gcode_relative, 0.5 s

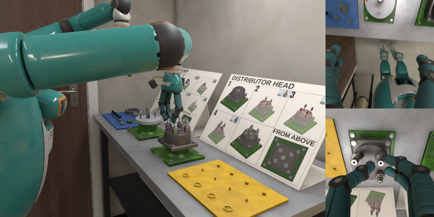R 524 -45 134, -1 1 -100, -4 100 1, 15, tips 0 -17 145, 12 16 147, -12 15 147. L 432 172 275, 0 0 -100, 0 -100 0, 126, tips 0 75 145, 12 -74 147, -12 -74 147. Base. Camera 109 -726 355, 48 85 -23, 87 -49 2

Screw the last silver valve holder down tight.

T1 G91 G1 X-1.9 Y5.3 Z0.5 A-0.4 B-0.8 C58.8 S15.2
